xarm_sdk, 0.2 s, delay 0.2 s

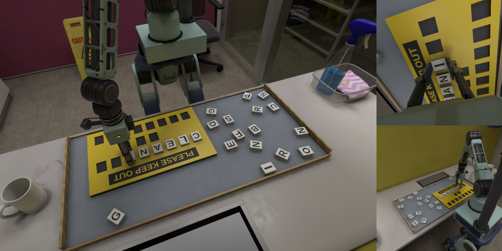R 441 -269 799, 0 0 -100, -100 0 0, 44. Base. Camera 904 -190 1400, -64 20 -74, 33 94 -4
arm.set_servo_cartesian([440.6, -269.2, 799.2, -179.8, 0.2, -89.8])
arm.set_gripper_position(271)
base.move(0.0, 0.0, 0.0)

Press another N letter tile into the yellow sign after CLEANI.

arm.set_servo_cartesian([440.5, -269.2, 804.4, -180.0, 0.2, -89.9])
arm.set_gripper_position(343)
base.move(-0.2, 0.1, 0.0)
